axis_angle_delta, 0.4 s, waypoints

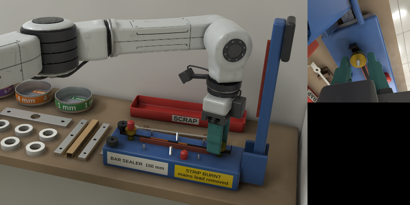R 739 -481 80, 0 0 -100, -93 36 0, 30. Camera -92 -416 618, 88 8 -48, 10 -99 3

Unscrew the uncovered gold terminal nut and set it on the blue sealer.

position: 0.4 -0.4 0.0; rotation: 0.00 0.00 -1.00 35.3; gripper: 1.9
